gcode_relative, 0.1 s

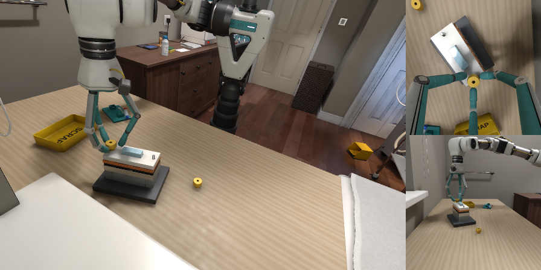R 732 -136 895, 0 0 -100, 63 -77 0, 30, tips 0 -21 199, 18 11 199, -18 11 199. Base. Camera 1042 172 1214, -80 -22 -55, -35 93 14

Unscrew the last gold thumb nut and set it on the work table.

G91 G1 X-0.7 Y-0.3 Z0.1 A-0.4 B0.2 C-11.5 S29.3
